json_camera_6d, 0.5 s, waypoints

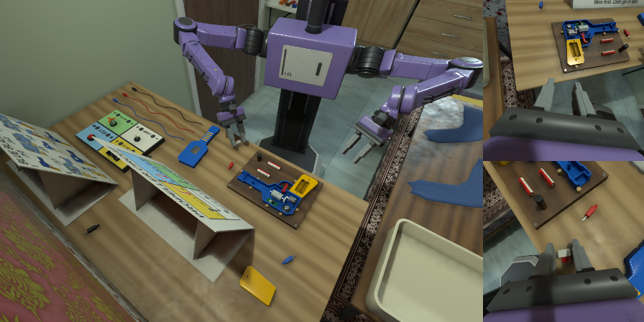R -13 -78 930, 27 91 32, -88 36 -30, 34. L 349 -19 771, -54 75 38, -54 -66 52, 36. Base. Camera 707, 1 -63 -78
{"right": {"position": [-0.013, -0.078, 0.930], "rotation": [0.387, 0.205, -0.899, -0.883, 0.363, -0.298], "gripper": 0.034}, "left": {"position": [0.349, -0.019, 0.771], "rotation": [-0.642, -0.078, -0.763, -0.541, -0.658, 0.523], "gripper": 0.036}, "base": [0.000, 0.000, 0.000]}

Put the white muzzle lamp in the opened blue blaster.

{"right": {"position": [-0.013, -0.077, 0.932], "rotation": [0.381, 0.207, -0.901, -0.887, 0.357, -0.293], "gripper": 0.019}, "left": {"position": [0.349, -0.019, 0.771], "rotation": [-0.642, -0.078, -0.763, -0.541, -0.658, 0.523], "gripper": 0.036}, "base": [-0.001, 0.000, 0.000]}
